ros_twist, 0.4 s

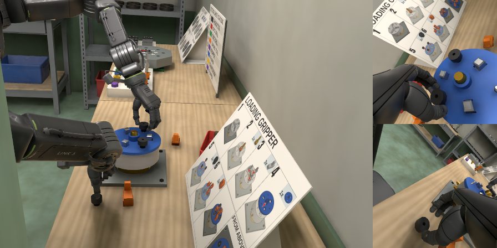R 413 -166 911, 0 1 -100, -17 99 1, 34, tips 13 16 104, 20 63 105, 5 63 105, -9 34 56, -18 33 50. L 519 50 981, -9 6 -99, -83 55 11, 30, tips 13 -18 104, 19 -61 106, 5 -59 105, -9 -36 47, -18 -35 43. Base. Camera 538 -916 1447, 10 90 -43, 99 -7 7

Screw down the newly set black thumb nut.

right_twist: {linear: {x: 0.000, y: 0.001, z: 0.000}, angular: {x: 0.00, y: 0.00, z: 0.00}}
right_gripper: {position: 0.034}
right_thumb: {thumb_x: 0.000, thumb_y: 0.000, thumb_z: 0.000}
right_index: {index_x: 0.000, index_y: 0.000, index_z: 0.000}
right_middle: {middle_x: 0.000, middle_y: 0.000, middle_z: 0.000}
right_ring: {ring_x: 0.000, ring_y: 0.000, ring_z: 0.000}
right_little: {little_x: 0.000, little_y: 0.000, little_z: 0.000}
left_twist: {linear: {x: 0.000, y: 0.001, z: 0.003}, angular: {x: 0.00, y: 0.15, z: 1.86}}
left_gripper: {position: 0.010}
left_thumb: {thumb_x: 0.001, thumb_y: -0.014, thumb_z: 0.000}
left_index: {index_x: 0.002, index_y: 0.014, index_z: 0.000}
left_middle: {middle_x: 0.000, middle_y: 0.008, middle_z: 0.000}
left_ring: {ring_x: 0.001, ring_y: 0.006, ring_z: 0.021}
left_little: {little_x: 0.002, little_y: 0.005, little_z: 0.018}
cmd_vel: {linear: {x: 0.000, y: 0.000}, angular: {z: 0.000}}
